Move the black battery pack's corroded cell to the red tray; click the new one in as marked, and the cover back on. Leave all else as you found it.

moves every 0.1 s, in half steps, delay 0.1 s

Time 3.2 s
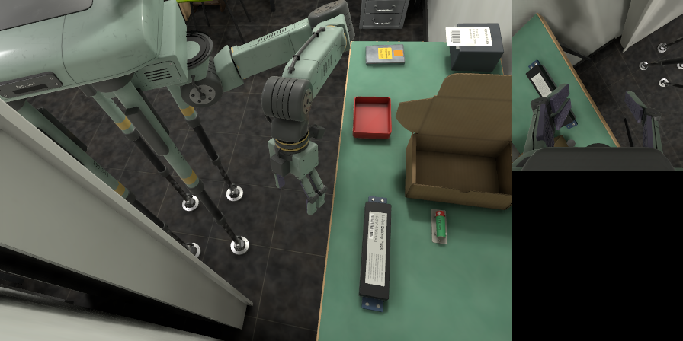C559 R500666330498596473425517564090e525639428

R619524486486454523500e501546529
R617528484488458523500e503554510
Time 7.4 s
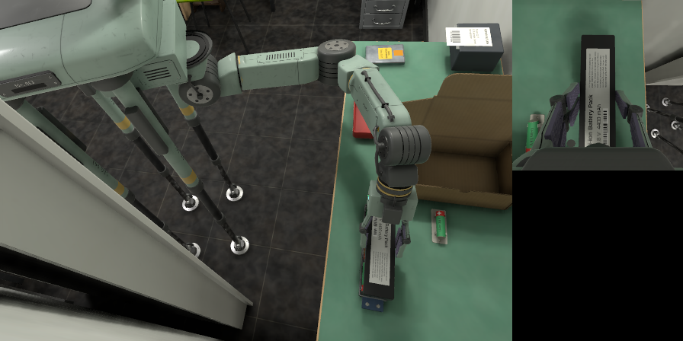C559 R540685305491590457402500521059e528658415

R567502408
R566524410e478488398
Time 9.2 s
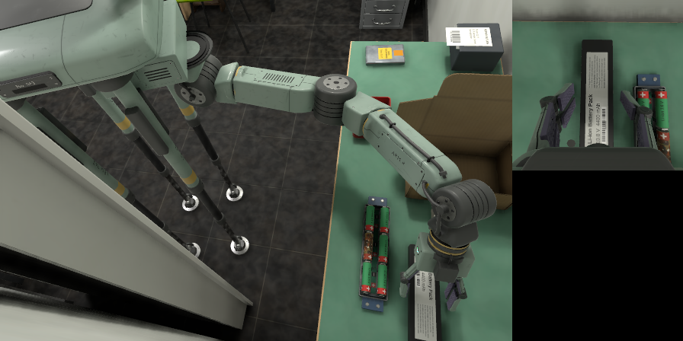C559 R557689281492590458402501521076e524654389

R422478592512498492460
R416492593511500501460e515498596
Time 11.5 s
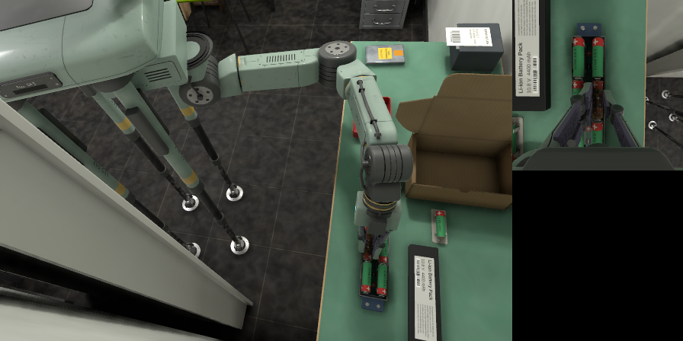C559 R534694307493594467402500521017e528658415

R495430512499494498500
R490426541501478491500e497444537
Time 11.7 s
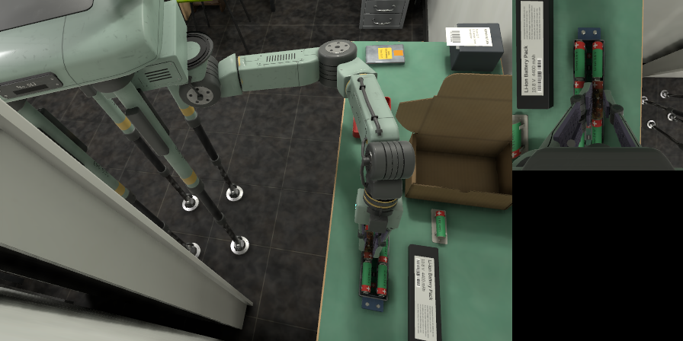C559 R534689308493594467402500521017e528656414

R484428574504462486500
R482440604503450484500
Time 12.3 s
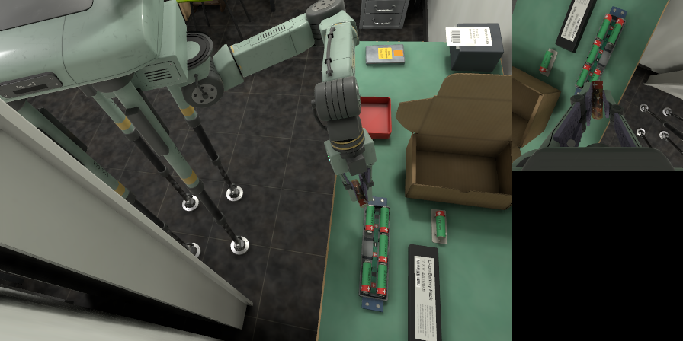C559 R530672335522593472405514474017e523641439

R522496629492438496500e452500607
R530502629490438501500e444506603
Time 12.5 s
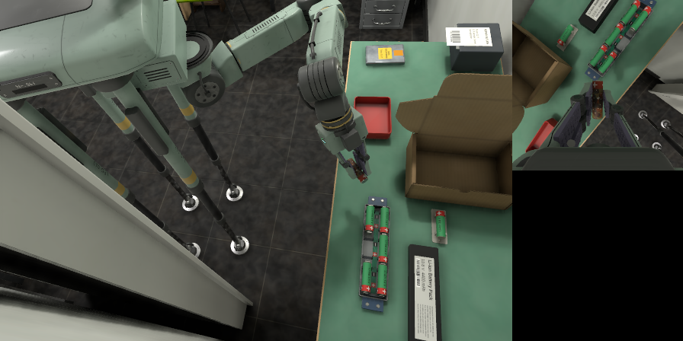C559 R531671349531592475414517453017e519640451

R534504628490440503500e443516598
R543510625490440507500e443526587
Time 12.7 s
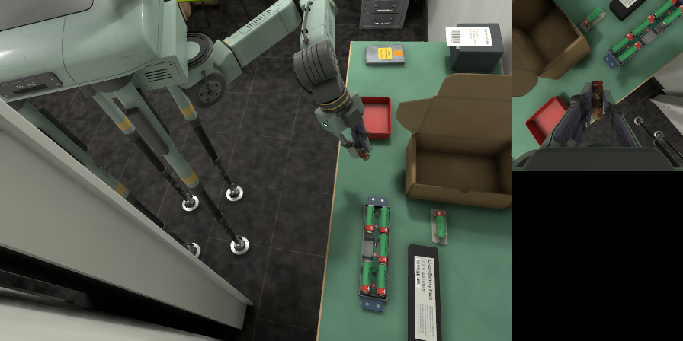C559 R534671362537591479426515434017e513640462

R549516617490444509500e445524572
R556530610492444513500e450530562
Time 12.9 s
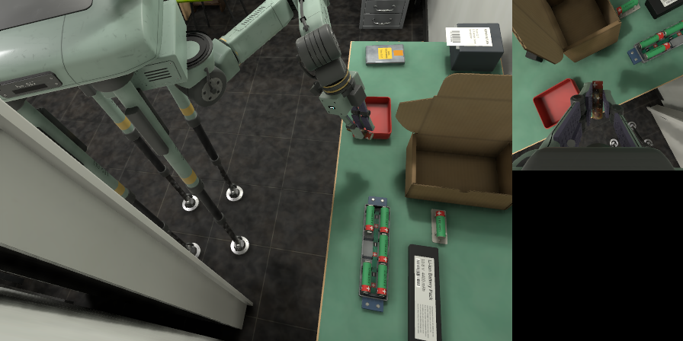C559 R538672376539591484443510419017e506643472

R558538597492450515500e461528544
R547544569495464512500
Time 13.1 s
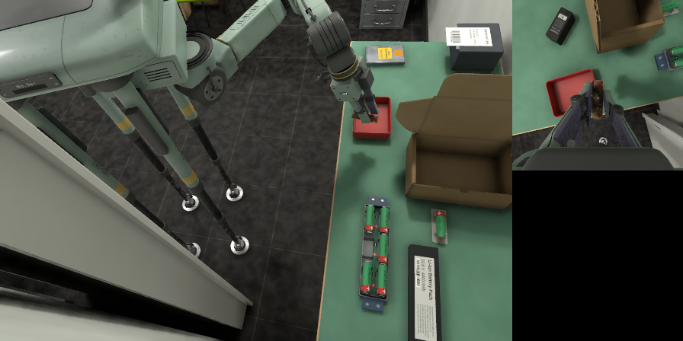C559 R546676391536592489464503407017e499648481

R531546545498476507500
R514536519
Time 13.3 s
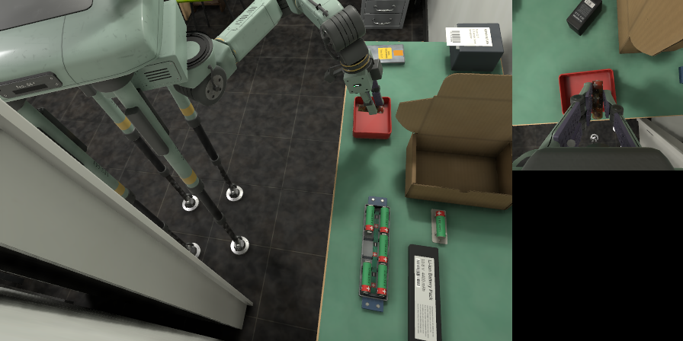C559 R550679396534594491474500403017e498650482

R506522506500496500500
R501510502
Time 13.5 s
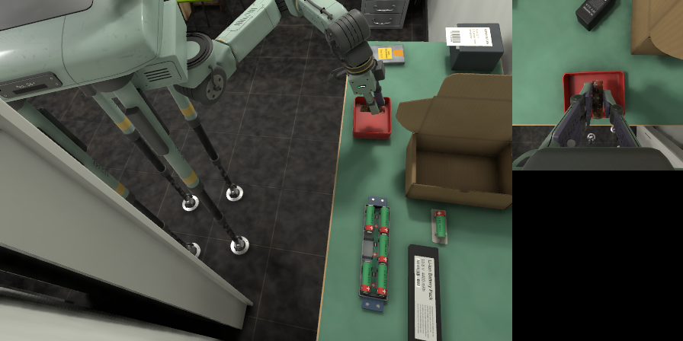C559 R552683399533594493479500402017e497652483

hold
hold
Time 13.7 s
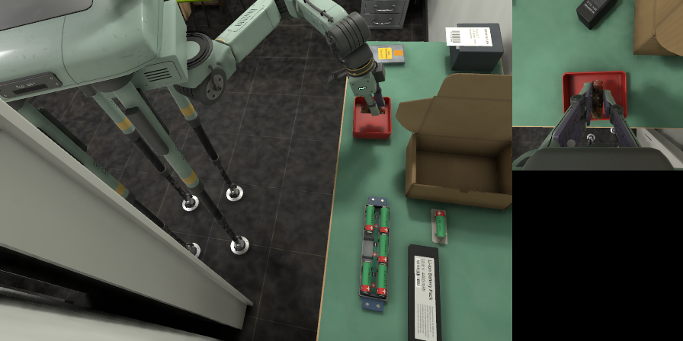C559 R552685399533594493479500402017e497653483

R499500498
R499504498
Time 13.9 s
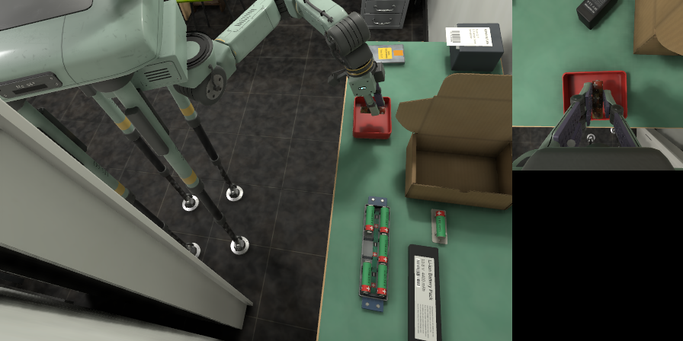C559 R552685399533594493479500402017e497653483

R500518500
R500532500
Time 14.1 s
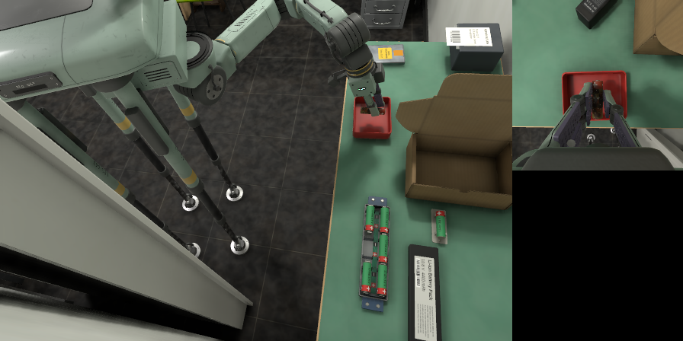C559 R552686399533594493479500402017e497654483

R500538500
R500536500
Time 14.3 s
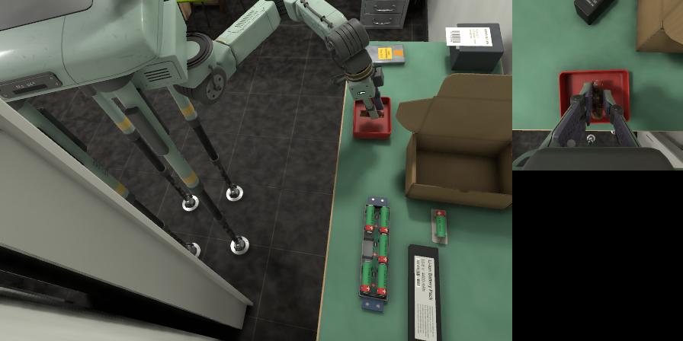C559 R552689399533594493479500402017e496655483

R500528500
R500518500500500500515
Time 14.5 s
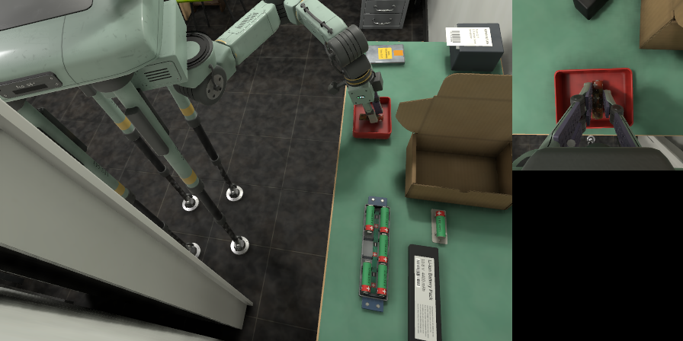C559 R552693399533594493479500402017e496657484

R500508500
hold
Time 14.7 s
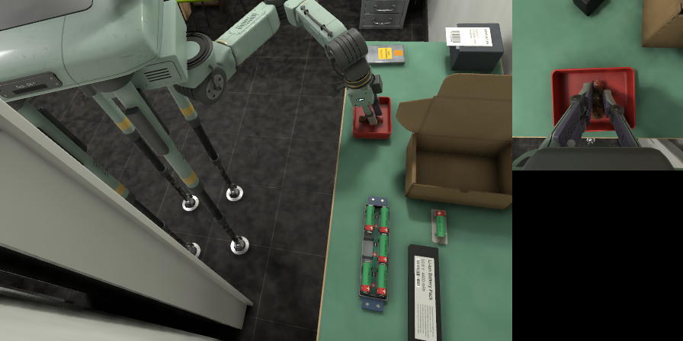C559 R552695399533594493479500402022e496659484

hold
hold
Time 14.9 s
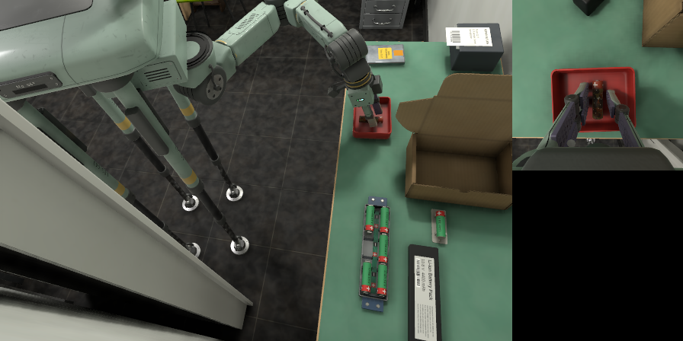C559 R552695399533594493479500402032e496659484

hold
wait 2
R500478500e502482499
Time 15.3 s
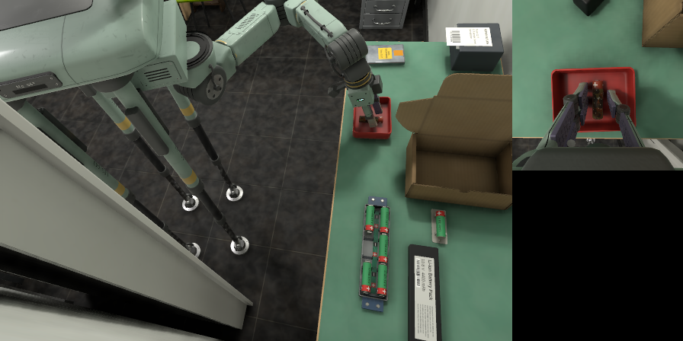C559 R552695399533594493479500402032e496659484

R497452497
R485428478493492498500
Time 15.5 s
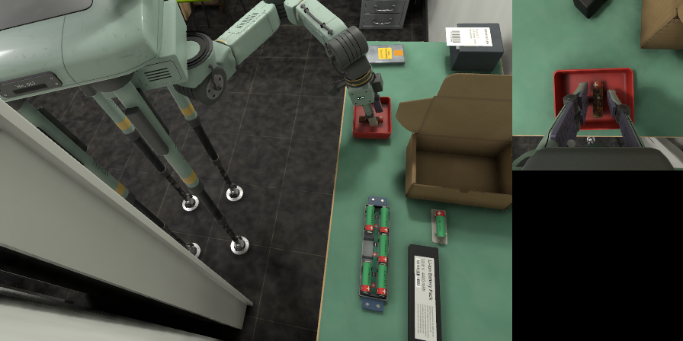C559 R552690399534594493479500402032e496655484

R470422453486482496500e519462481
R460430425480472496500e532458467
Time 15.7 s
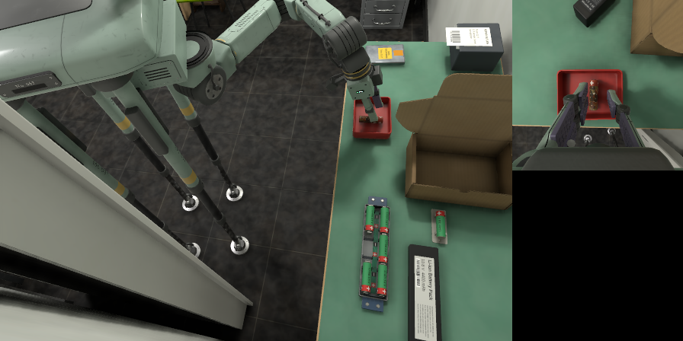C559 R549681394535593490485495401032e498652482

R455446403474462498500e545464450
R463466388471456501500e556468432
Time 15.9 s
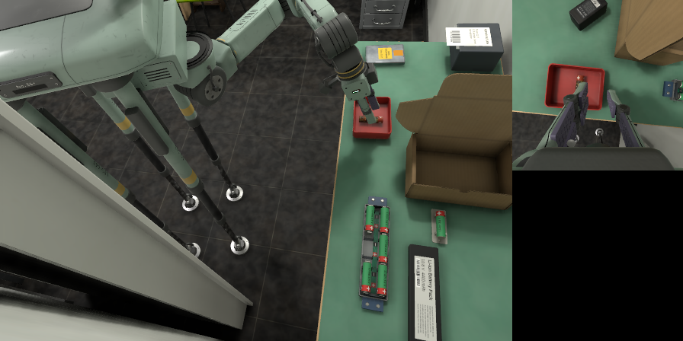C559 R545676387538592488495489401032e500649480

R473478381471450503500e563466415
R489486378475446508500e566462396
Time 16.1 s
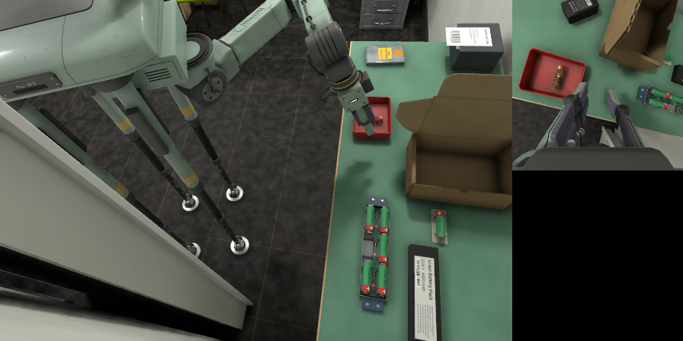C559 R541673375540591485511479403032e506646472

R503490377478444511500e562462378
R521496380484440516500e556466363
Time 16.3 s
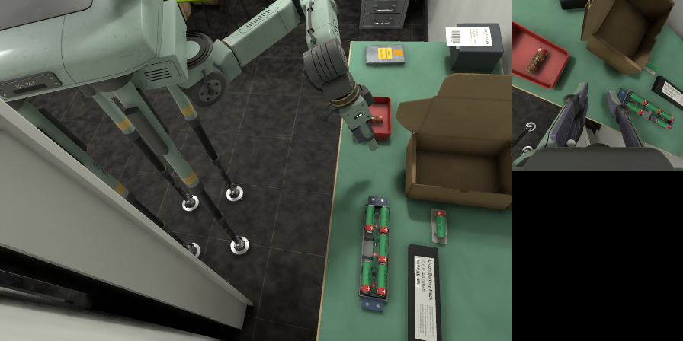C559 R541672362539591485532472409032e513641461

R537500386491438518500e545470356
R555506395502438518500e532474349
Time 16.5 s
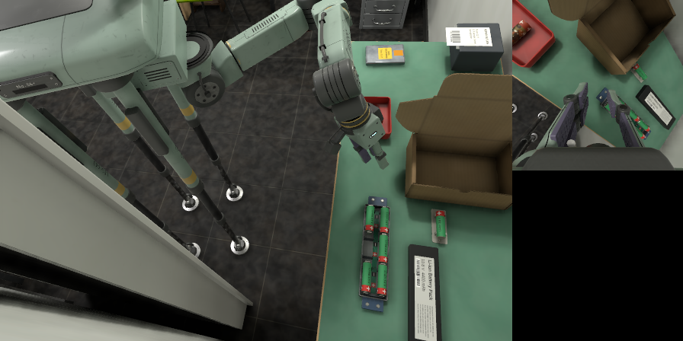C559 R543671349537593490553471420032e520637447

R568510403508438518500e522484342
R573516420512444517500e508492353
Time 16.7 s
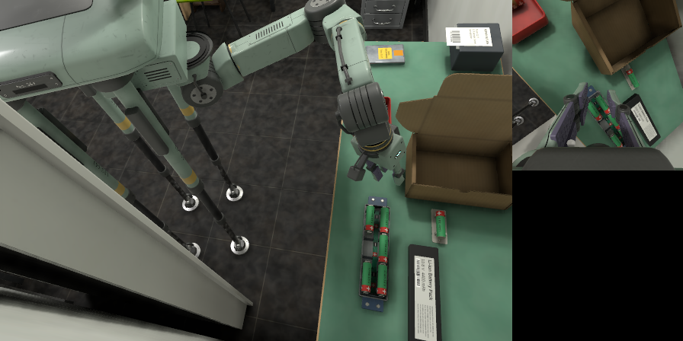C559 R551672335529596502576479438032e524634422

R574518437515450514500e496496359
R570522451518458511500e481488367
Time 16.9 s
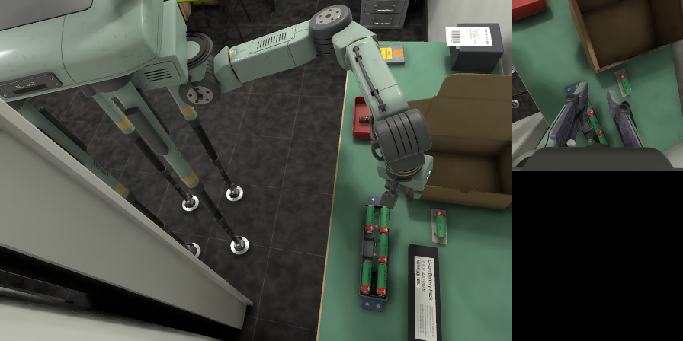C559 R557674330523597510585485449032e525633414

R561524466517468507500e476492390
R552522479514476504500
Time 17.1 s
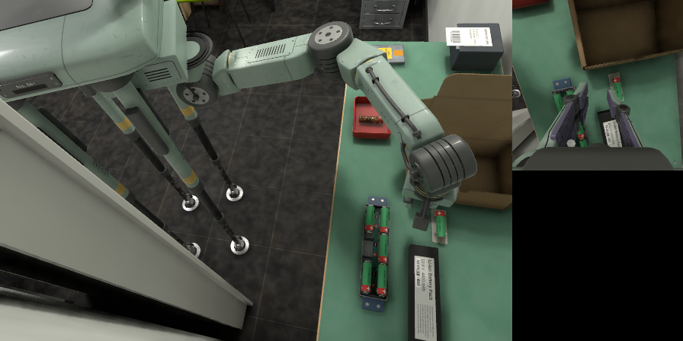C559 R564676324517597520592492461032e523632399

R549524483512480505500
R547532483512482505500
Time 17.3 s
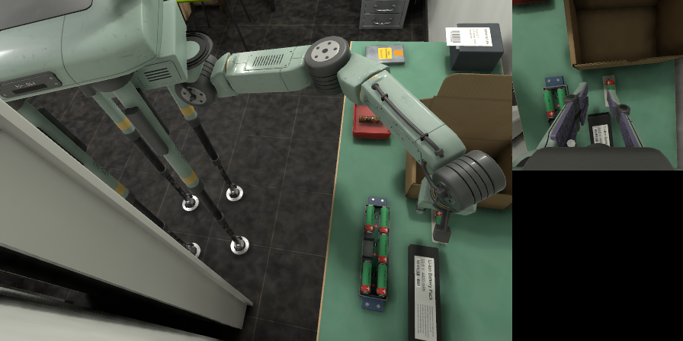C559 R570679322511596527596497471032e518635382

R540540487511484503500
R529542493509490501500
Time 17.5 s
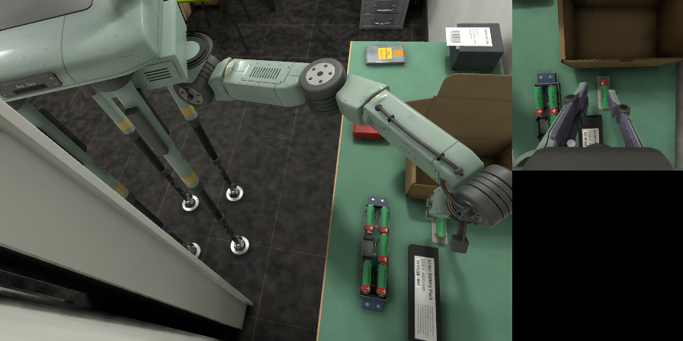C559 R574681320508595530597499476032e516636376

R518532498504496499500
R509518501
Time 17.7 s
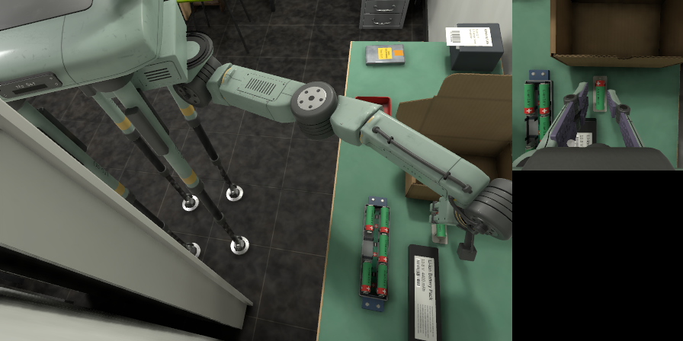C559 R576686319507594533598500479032e510641363

R505510503
R503504501
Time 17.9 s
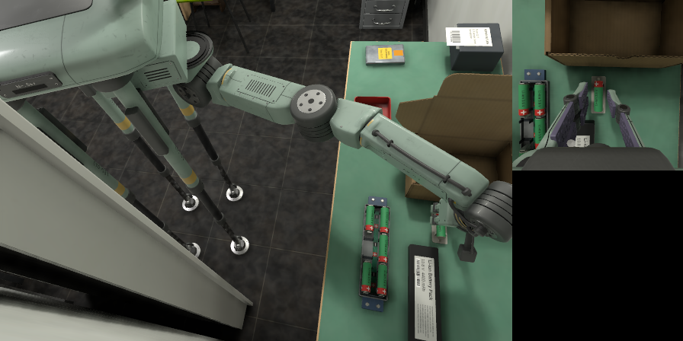C559 R576687319507594533598500479032e510642364

hold
hold
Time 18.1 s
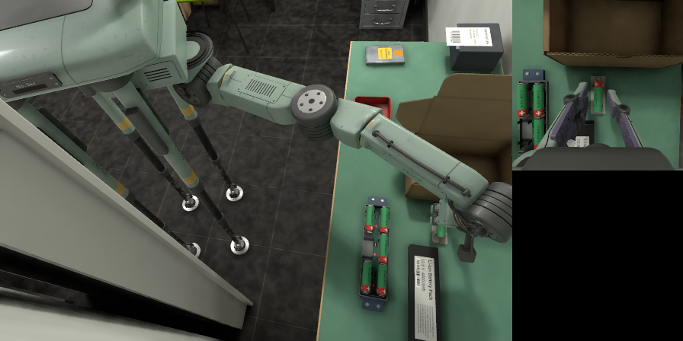C559 R577687319508594533598500479032e510642364

hold
hold
R502516499
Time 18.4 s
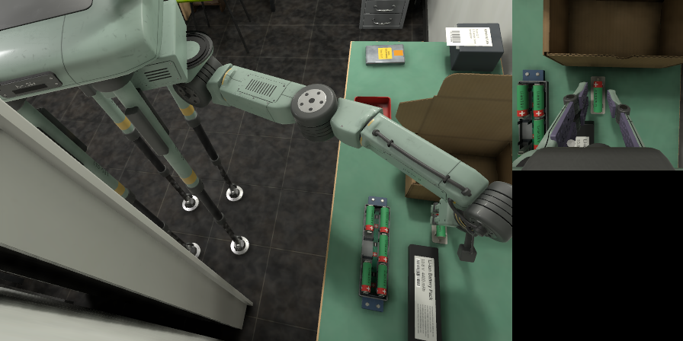C559 R577687319508594533598500479032e511642364

R503532501503500501500
R501538502
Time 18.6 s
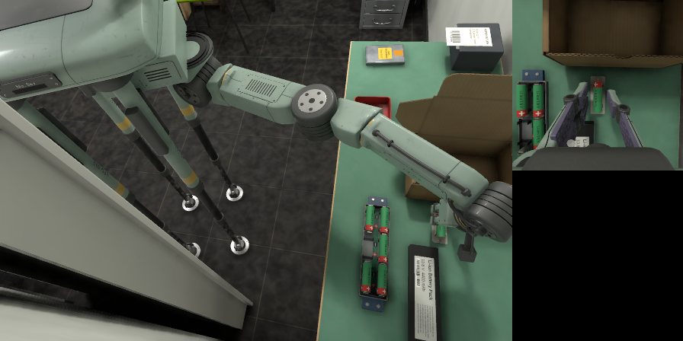C559 R577688319508594533598500479032e511642364

R500532500500500500500
R501520502
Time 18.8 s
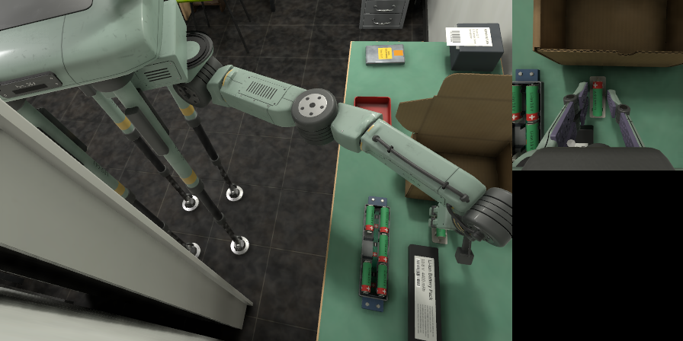C559 R577692319507594534598500479032e511645364

R500506500
hold
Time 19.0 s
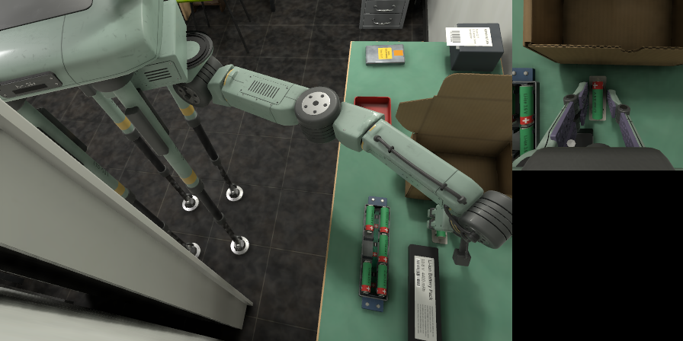C559 R577695320507594534598500479032e512646366

R500500500500500500468
R500500500
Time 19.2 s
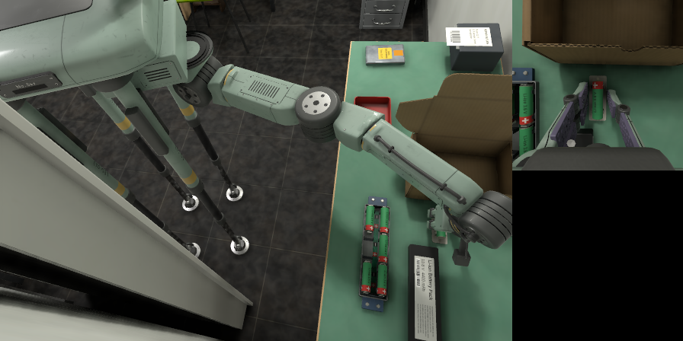C559 R577695320507594534598500479032e512646366

hold
hold
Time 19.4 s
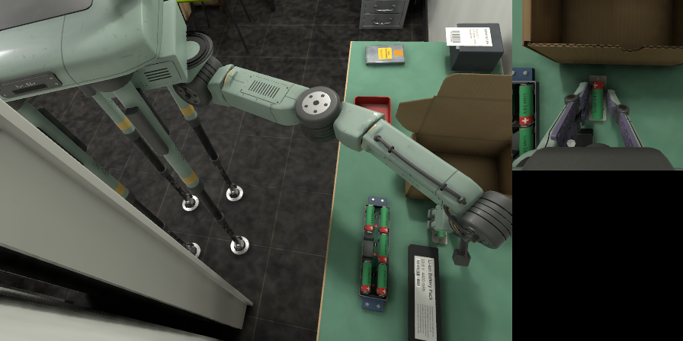C559 R577695320507594534598500479028e512646366

hold
hold
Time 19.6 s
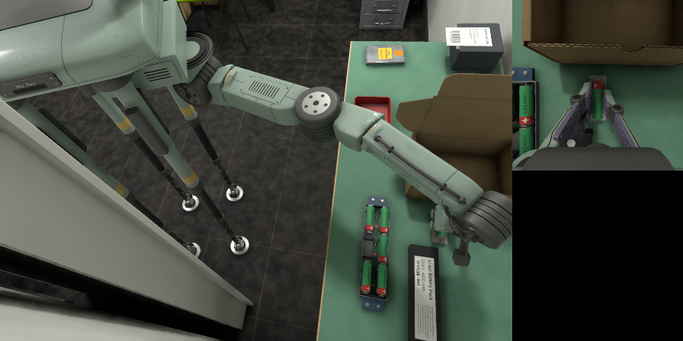C559 R577695320507594534598500479018e512646366

hold
hold
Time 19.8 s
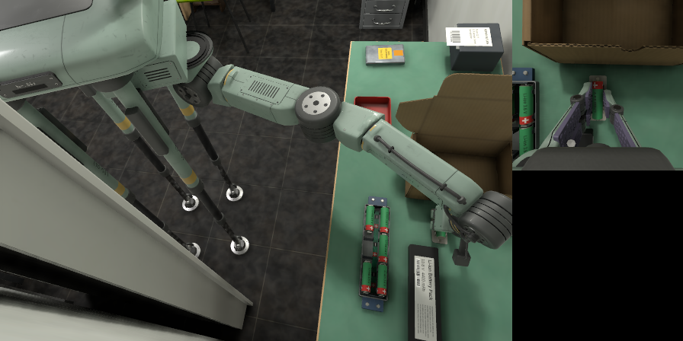C559 R577695320507594534598500479017e512646366

hold
hold
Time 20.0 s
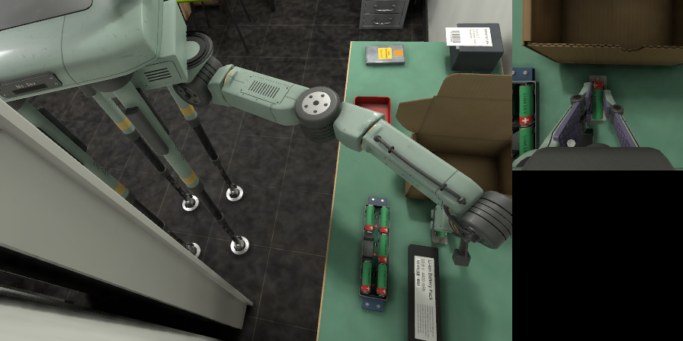C559 R577695320507594534598500479017e512646366

R500478500
R499458498498504501500
